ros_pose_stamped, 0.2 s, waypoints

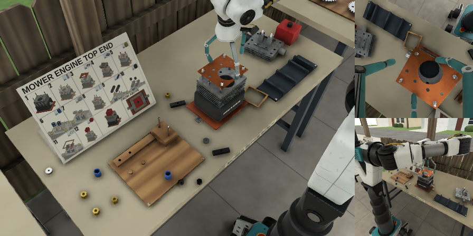R 486 -276 208, -3 -22 -97, 12 97 -22, 119, tips 0 -60 200, 60 34 199, -59 35 199. Base. Camera 55 532 1024, 40 -47 -79, -77 -64 0
pose: {position: {x: 0.4862, y: -0.2756, z: 0.2079}, orientation: {x: -0.061, y: -0.992, z: 0.113, w: 0.008}}
gripper: {position: 0.1186}
thumb: {thumb_x: 0.0000, thumb_y: -0.0596, thumb_z: 0.1997}
index: {index_x: 0.0595, index_y: 0.0343, index_z: 0.1995}
middle: {middle_x: -0.0595, middle_y: 0.0346, middle_z: 0.1994}
base: {forward: 0.0000, left: 0.0000, turn_left: 0.000}

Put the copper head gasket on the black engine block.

pose: {position: {x: 0.4860, y: -0.2752, z: 0.1936}, orientation: {x: -0.061, y: -0.992, z: 0.112, w: 0.007}}
gripper: {position: 0.1033}
thumb: {thumb_x: 0.0000, thumb_y: -0.0598, thumb_z: 0.1997}
index: {index_x: 0.0045, index_y: 0.0271, index_z: 0.1934}
middle: {middle_x: -0.0055, middle_y: 0.0271, middle_z: 0.1934}
base: {forward: 0.0000, left: -0.0002, turn_left: 0.000}
